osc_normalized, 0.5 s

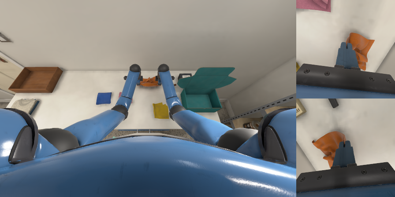R 624 -106 103, 17 0 -99, -99 1 -17, 2. L 624 89 103, 17 0 -99, 99 0 17, 2. Base. Head 0 63. Camera 94 0 842, 46 0 -89, 0 -100 0

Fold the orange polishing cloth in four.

[0.154, -0.073, 0.401, -0.009, -0.255, 0.004, 0.97, 0.150, 0.038, 0.401, -0.006, -0.260, 0.012, 0.95, 0.000, 0.000, 0.000, 0.000, 0.000]
